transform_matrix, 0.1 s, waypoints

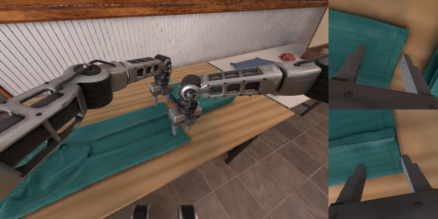R 400 -73 855, -1 3 -100, 41 -91 -3, 55. L 577 16 853, -1 3 -100, 43 -90 -3, 55. Base. Head 0 45. Camera 121 0 1253, 71 0 -71, 0 -100 0
right matrix: 0.914 0.405 -0.013 0.400 0.405 -0.914 0.027 -0.073 -0.001 -0.030 -1.000 0.855; gripper: 0.055
left matrix: 0.904 0.426 -0.010 0.577 0.427 -0.904 0.031 0.016 0.004 -0.032 -0.999 0.853; gripper: 0.055
base: 0.000 0.000 0.000
head: 0.001 0.785

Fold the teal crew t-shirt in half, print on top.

right matrix: 0.912 0.409 -0.013 0.399 0.409 -0.912 0.029 -0.071 0.000 -0.032 -0.999 0.850
left matrix: 0.904 0.427 -0.011 0.577 0.427 -0.904 0.031 0.015 0.004 -0.033 -0.999 0.850
head: 0.001 0.798
